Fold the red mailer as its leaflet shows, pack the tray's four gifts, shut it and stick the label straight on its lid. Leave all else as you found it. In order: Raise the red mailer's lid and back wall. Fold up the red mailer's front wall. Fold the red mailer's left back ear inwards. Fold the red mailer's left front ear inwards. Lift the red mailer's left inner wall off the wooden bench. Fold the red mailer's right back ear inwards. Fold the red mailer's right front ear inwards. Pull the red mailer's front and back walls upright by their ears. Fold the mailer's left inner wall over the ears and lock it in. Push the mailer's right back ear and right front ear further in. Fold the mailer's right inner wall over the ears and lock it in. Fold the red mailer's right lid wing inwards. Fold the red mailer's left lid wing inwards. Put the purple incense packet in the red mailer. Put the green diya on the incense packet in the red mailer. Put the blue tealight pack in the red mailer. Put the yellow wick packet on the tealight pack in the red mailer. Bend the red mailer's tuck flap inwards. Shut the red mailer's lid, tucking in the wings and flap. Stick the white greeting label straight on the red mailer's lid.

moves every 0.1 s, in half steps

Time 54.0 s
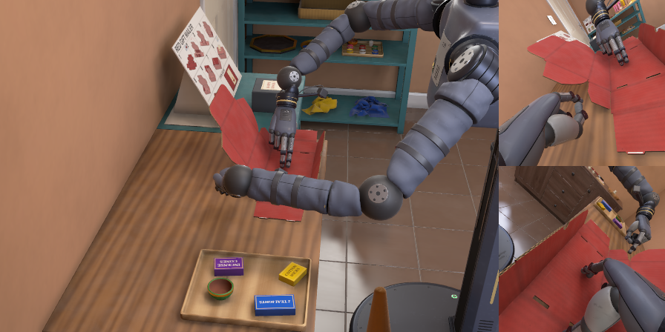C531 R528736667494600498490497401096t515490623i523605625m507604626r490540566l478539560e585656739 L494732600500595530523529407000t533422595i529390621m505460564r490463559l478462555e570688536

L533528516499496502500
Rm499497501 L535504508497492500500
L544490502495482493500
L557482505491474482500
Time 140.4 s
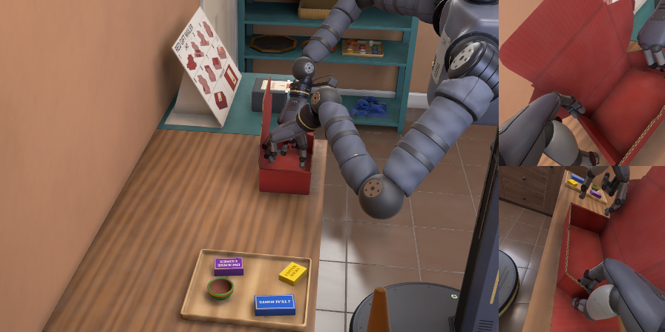C531 R539733677516599497450506414003t516537625i524556625m507554625r490543556l478542551e588639746 L526715621501600499589499455069t515495625i524411626m506412625r490460566l479461559e571687536

R500496500t500486499i500516500m500515500r500500504l500499503 L502500504502536501500m500499500
R500494500t499481500i500519500m500520500r500499504 L503500503501536498500
R500486500i500513500r500497504l501499505 L503502503501536498500
R499470502t500492500r500498504 L502500504502536501500
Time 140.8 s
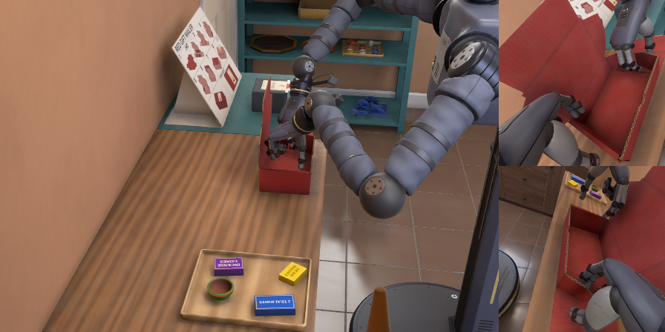C531 R539732677516599497450506414040t515520624i524575625m507574625r490541561l478540555e588638746 L526715622501600500573499432071t515496625i524410625m506411625r490460566l479461559e570683531

R500444503r500498504e511462512 L502500504502536501500
R502426504500502500500r500500502l500500502 L503500503500536500500
R498442506502514501500r500500502e520466516 L503500503500536500500
R495470506502526504500r500500502e522480515 L503500503502536501500
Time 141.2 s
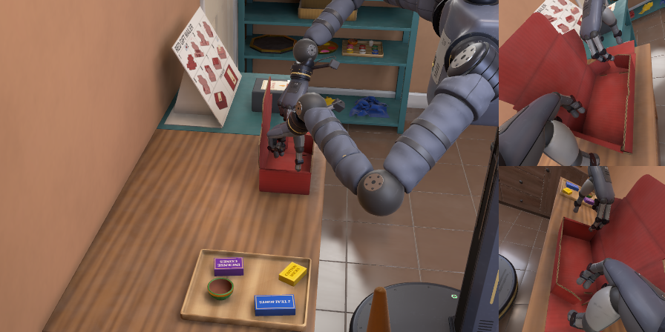C531 R539719678515599497446506416044t515517624i524576625m507577625r490540564l478540558e592630749 L527715623500600500551499414071t515496625i524410625m506411625r490460566l479461559e568679529

R496490505502534507500r500500502l501500501e520492513 L503502503502536501500
R496496505502536507500e522506515 L502502504501536498500
R495496503502538507500e522516515 L500498503501536498500
R495498506502538507500l500499501 L502500504500536500500
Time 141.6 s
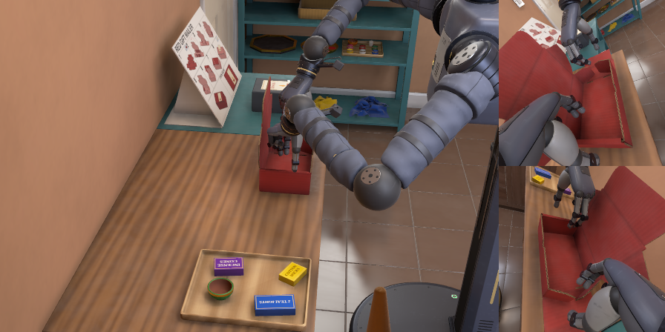C531 R538717679509599496425504434044t515517624i524576625m507577625r490540566l479540559e596631752 L527715624500600501526500403071t515496625i524410625m506411625r490460566l479461559e566677529

R493496505504538508500 L505502504500538500500
R493494505504538508500 L502500504502538501500
R493498505501538508500 L503502503502536501500
R493498505501538508500 L504500508500532500500
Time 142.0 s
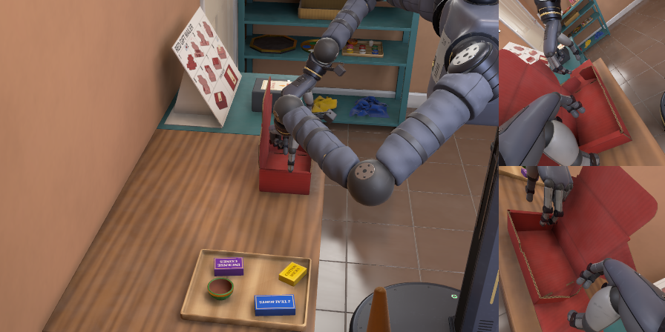C531 R536716680502600496409500458044t515517624i524576625m507577625r490540566l479539560e600637754 L528716624500600501497501400071t515496625i524410625m506411625r490460566l479461559e563675531

R493496505504538508500 L506504541500522500500
R493496505504538508500 L509512569
R493496505502536507500 L506540553
R495496503502534507500 L501566521
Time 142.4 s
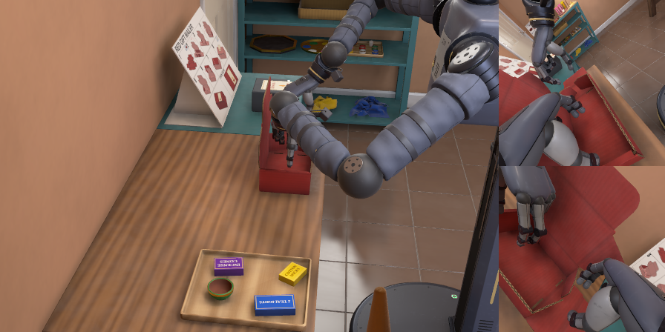C531 R534715682495600498401495485044t515517624i524576625m507577625r490540566l479539560e600643753 L529720635500600501488501401071t515496625i524410625m506411625r490460566l479461559e559678541

R497498500501522506500 L500578503
L502576501
L502556501
R500500500 L500532500
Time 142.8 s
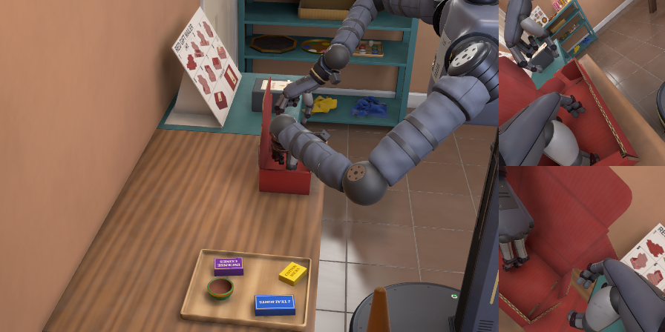C531 R534715682493600499400493495044t515517624i524576625m507577625r490540566l479539560e599644752 L529735635500600501488501401071t515496625i524410625m506411625r490460566l479461559e563684543

L500520500
L501520498t500499500
L501522496
Lt500497500
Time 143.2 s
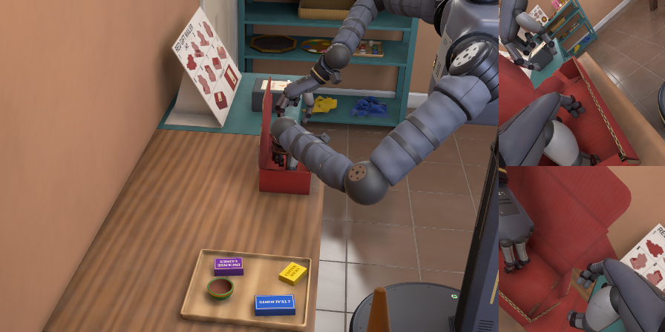C531 R534715682492600499400492495044t515517624i524576625m507577625r490540566l479539560e599644752 L529736636499600501488501401072t515498624i524410625m506411625r490460566l479461559e563684544

Lt500496500
hold
L501520496t499495501i500501500m500498501
hold
R496502502 Lt499494501
R496502502501500498500
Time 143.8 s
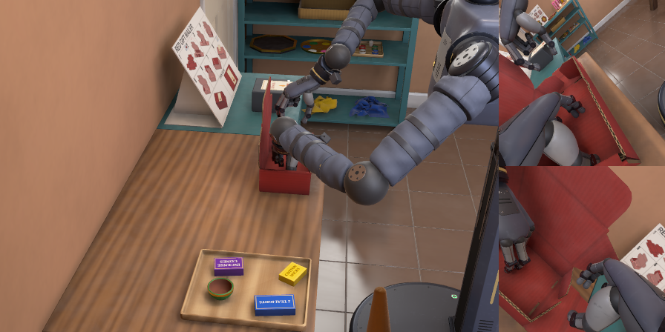C531 R534715682493600499400492495044t515517624i524576625m507577625r490540566l479539560e599644752 L529736636499600501488501401072t515498624i524410625m506411625r490460566l479461559e563684544

R494502501 Lt499494500
Lt499493500
Lm500498501
Lt499493500
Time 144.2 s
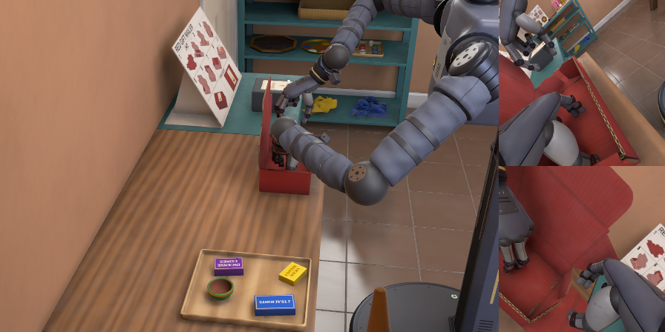C531 R534715682493600500400493495044t515517624i524576625m507577625r490540566l479539560e598644752 L529736636499600501488501401072t515498624i524410625m506411625r490460566l479461559e563684544

R497518500500502500500 Lt499492501
R496546502500508500500e490522490
R494562498500512500500e483530483 Li500501500m499498502
R494562488500512500500e478536477 Lt499492500
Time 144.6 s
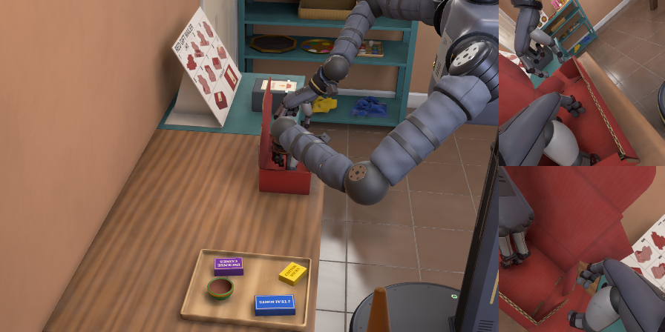C531 R533725681493600500400493501044t515517624i524576625m507577625r490540566l479539560e596648749 L529736636499600501488501401071t515497624i524411625m506411625r490460566l479461559e563684544

R493546471500512500500 Lt499491500
R490522448500512500500
R490508451500508500500 Li500499500m500498501
R494502475t500501500
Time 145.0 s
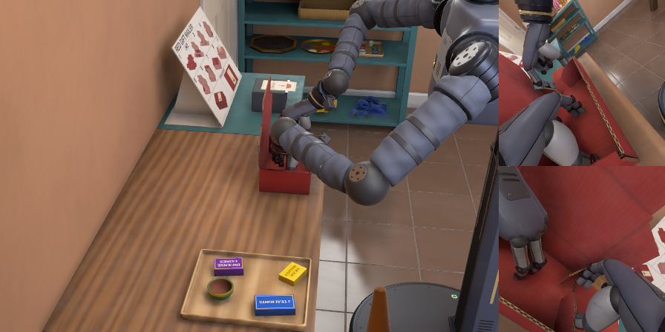C531 R532729672493600501401493508044t515517624i524576625m507577625r490540566l479539560e589656742 L529736636499600501488501401071t515497624i524411625m506410626r490460566l479461559e563684544

Lt499491500
hold
R497502500t500500501 Lt499490500
R497502497t500494501i500507501m500505501
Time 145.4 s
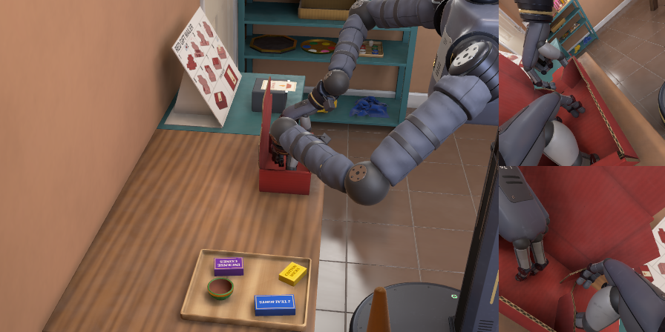C531 R532729672493600501401492508044t515517625i524576625m507577625r490540566l479539560e588656742 L529736636499600501488501401072t515497624i524410625m506410625r490460566l479461559e563684544

R494500488t500484500i500517500m500514500 Lt499490501
R494498479t501473498i500527498m500521500 Lt499490501
R494498475t501472497i500527497m499518500e479502481
R494500475t502477496i500521496e479500481
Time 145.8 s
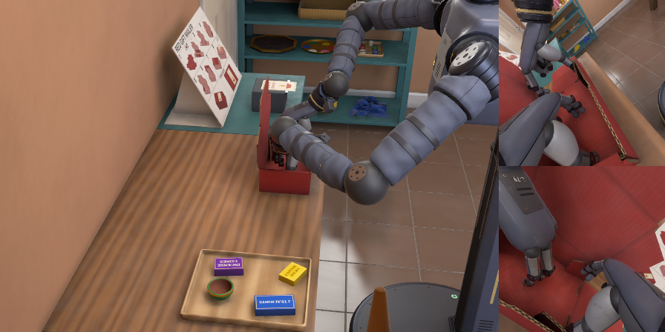C531 R532728668492600501401492508093t513492624i523605624m506597626r490540566l479539560e586657739 L529736636499600501488501401068t515493625i524410625m506411625r490460566l479461559e563684544

R493502477m500506500
R493502477t505489496m500504499
R496502476498500499500t505497500i503503499m501501500 Lt499495500
R496502476t505506502i502497501m501498500r500501499l500501499 Lt499496500
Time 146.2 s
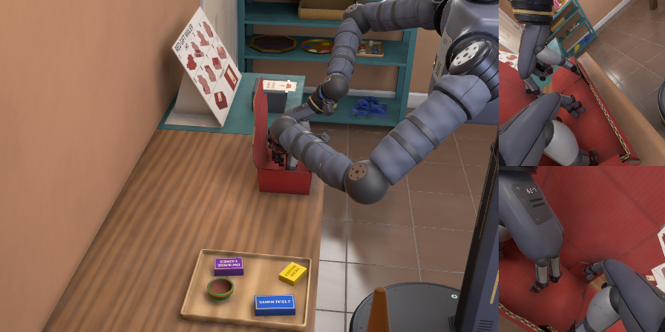C531 R531728664492600501401492508094t511492624i522604625m506599626r490540566l479539560e583658736 L529736636499600501488501401066t515492625i524410625m506412626r490460566l479461559e563684544

R495502478t505512503i502493502m501496500r500500497l501500497 Lt499497500
R494502485m500496500l501500497 Lt499498500m500496500
R496502492t501506501m500498500r500500497l501500497 Lt499499500
R497502495t501500500m500501500r500500497l501500497 Lt499500500
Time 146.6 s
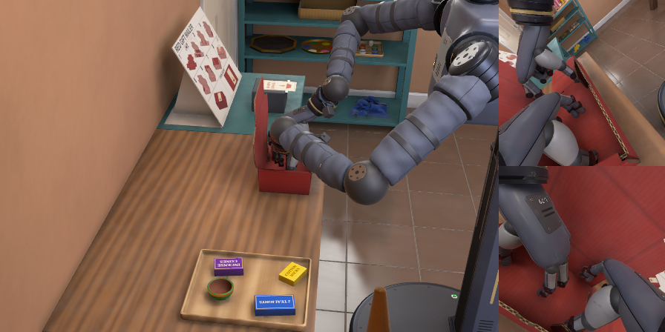C531 R531729661493600501401493508076t515503626i523594628m506594626r490540563l479539556e581659734 L529736636499600500488500401066t515491624i524410625m506411625r490460566l479461559e563684544

R497502495t500496500i500504499m500503500r500500497 Lt499501500
Rt500495499m500504500r500501498l500501498 Lt499502500m500496501
Rt500495499i501505499 Lt499502500
R496502499t501498499i501503499m500501500l500501500 Lt499503500
